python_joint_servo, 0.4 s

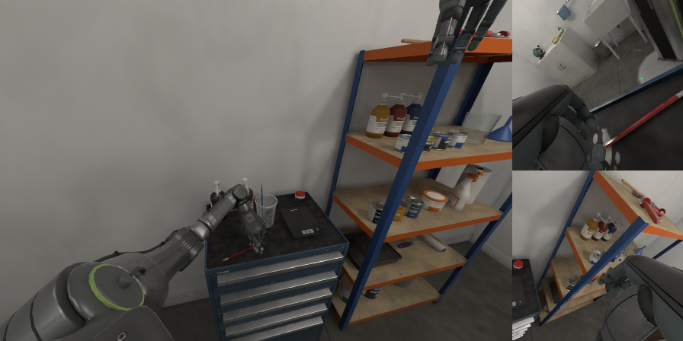R joints 120 6 38 13 -117 27, 708 45 763, 0 0 -100, 100 0 0, 114, tips 18 -13 147, 25 124 148, 5 125 149, -15 125 145, -33 123 122. L joints 31 39 62 75 -106 -113, 618 458 29, 15 -9 -98, 34 94 -3, 9, tips 21 -37 128, 21 -75 130, 8 -51 88, -12 -48 78, -25 -47 71. Torso joints 932. Camera 130 61 731, 70 55 -45, 62 -79 0
right.servo_j([2.088, 0.112, 0.670, 0.230, -2.035, 0.480])
right.gripper.move(0.114)
right.move_thumb(0.018, -0.013, 0.147)
right.move_index(0.025, 0.124, 0.148)
right.move_middle(0.005, 0.125, 0.149)
right.move_ring(-0.015, 0.125, 0.145)
right.move_little(-0.033, 0.123, 0.122)
left.servo_j([0.542, 0.675, 1.085, 1.313, -1.842, -1.977])
left.gripper.move(0.009)
left.move_thumb(0.021, -0.037, 0.128)
left.move_index(0.021, -0.075, 0.130)
left.move_middle(0.008, -0.051, 0.088)
left.move_ring(-0.012, -0.048, 0.078)
left.move_little(-0.025, -0.047, 0.071)
torso.move(0.932)

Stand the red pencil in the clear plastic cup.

right.servo_j([2.088, 0.112, 0.668, 0.230, -2.034, 0.479])
left.servo_j([0.545, 0.659, 1.049, 1.289, -1.839, -2.020])
left.move_thumb(0.021, -0.036, 0.128)
left.move_index(0.020, -0.075, 0.130)
